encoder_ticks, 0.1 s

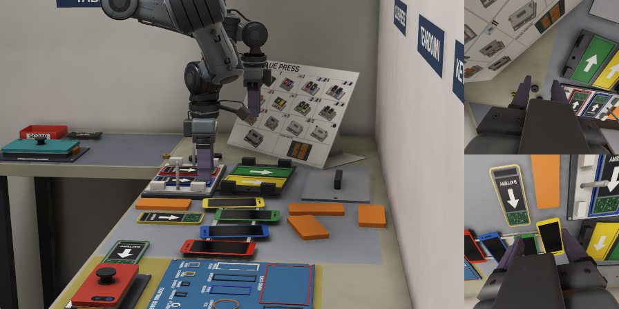R joints 27 42 -100 111 -40 -59 -50, 124 -151 95, 0 0 -100, -8 100 0, 78. L joints -39 -9 12 119 -6 -80 -10, 193 283 143, 0 0 -100, -1 -100 0, 43. Torso joints 765. Base. Camera 380 -1779 556, -12 96 -25, 99 12 -1
2351,2523,907,3307,1588,1376,1479,78,1606,1949,2184,3407,1985,1141,1936,43,765,0,0,2048

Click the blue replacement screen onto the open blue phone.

2390,2588,880,3296,1649,1448,1394,78,1606,1950,2183,3407,1986,1141,1937,43,765,0,0,2048
